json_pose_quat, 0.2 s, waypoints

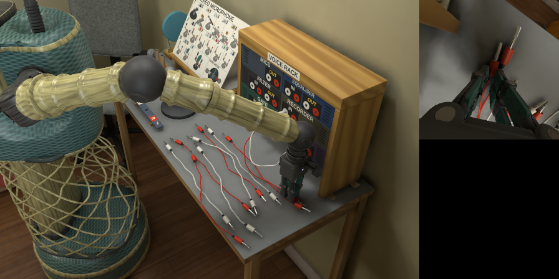R 927 -268 821, -4 -5 -100, -63 -77 6, 13. Camera 834 -1209 1827, -13 75 -65, 99 15 -3
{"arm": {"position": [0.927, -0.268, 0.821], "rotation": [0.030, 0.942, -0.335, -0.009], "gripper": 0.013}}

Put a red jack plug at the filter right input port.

{"arm": {"position": [0.927, -0.268, 0.819], "rotation": [0.028, 0.942, -0.334, -0.010], "gripper": 0.000}}
